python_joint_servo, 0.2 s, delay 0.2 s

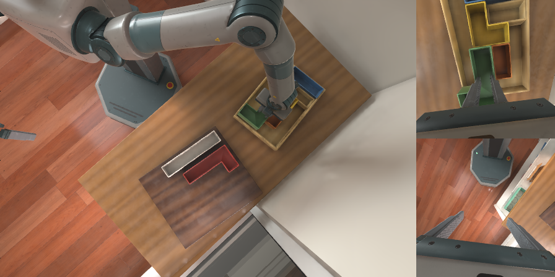R joints 95 18 -74 119 -76 103 -77, 442 -13 295, 0 0 -100, 0 100 0, 128. L joints 23 128 -106 102 -25 25 87, -2 770 87, 0 0 -100, 28 96 1, 27. Torso joints 688. Base. Camera 282 621 1128, -8 -2 -100, -40 92 1
right.servo_j([1.667, 0.309, -1.289, 2.075, -1.335, 1.795, -1.336])
right.gripper.move(0.128)
left.servo_j([0.409, 2.232, -1.844, 1.776, -0.438, 0.437, 1.514])
left.gripper.move(0.027)
torso.move(0.688)
base.move(0.000, 0.000, 0.000)

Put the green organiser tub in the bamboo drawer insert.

left.servo_j([0.426, 2.205, -1.865, 1.753, -0.433, 0.430, 1.505])
left.gripper.move(0.030)
